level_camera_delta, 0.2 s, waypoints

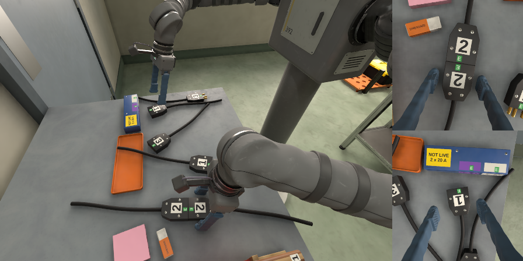R -144 421 571, -22 97 -13, -48 1 88, 73. L 19 486 173, -26 96 1, -2 -2 100, 73. Camera 507, 1 74 68, 100 -1 0

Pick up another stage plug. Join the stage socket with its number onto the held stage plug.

R500500500500500500500 L500496500500500500500
